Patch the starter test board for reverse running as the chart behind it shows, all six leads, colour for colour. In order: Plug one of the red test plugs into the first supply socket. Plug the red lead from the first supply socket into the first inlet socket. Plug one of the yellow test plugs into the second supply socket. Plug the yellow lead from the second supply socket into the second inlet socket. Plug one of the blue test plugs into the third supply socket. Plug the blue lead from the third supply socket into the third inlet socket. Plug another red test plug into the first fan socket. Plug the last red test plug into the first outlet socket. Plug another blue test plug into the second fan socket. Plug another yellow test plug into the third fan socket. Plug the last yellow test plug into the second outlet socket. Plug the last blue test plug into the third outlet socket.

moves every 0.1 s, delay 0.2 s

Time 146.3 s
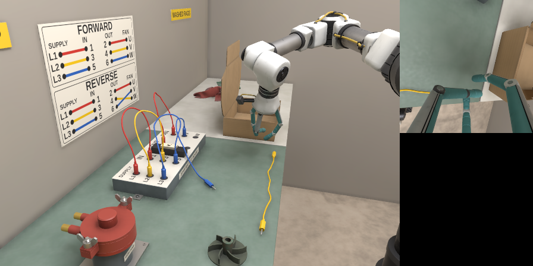C523 R553608497505590542553462576034t500530683i517510700m483510699e612519525

R517507494503490490500
hold
R503500498
R502499498500500499500
R501499498
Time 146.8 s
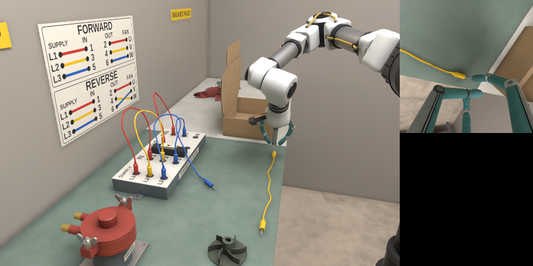C523 R565613495515585550525448582034t500530683i517510700m483510699e604519524

hold
R499502497501501500500
R498508494501502500500
R497515491502503500500
R497520491502503499500
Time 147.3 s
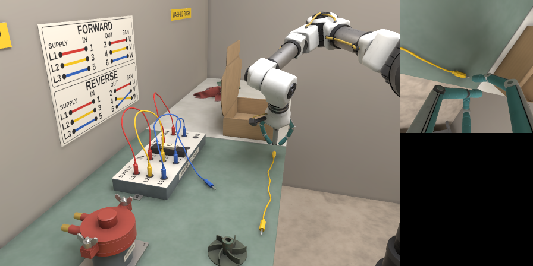C523 R565613494515585550525448582034t500530683i517510700m483510699e603519524

R498521492
R499519495
R500514497
R501508499
hold
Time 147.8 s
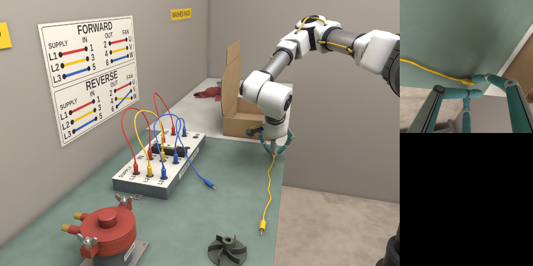C523 R564621492518584551526446580034t500530683i517510700m483510699e595522522

R501500499
hold
hold
Rt500500498i488493498m511493498
Rt500499498
Rt500498499i488493498m511493498
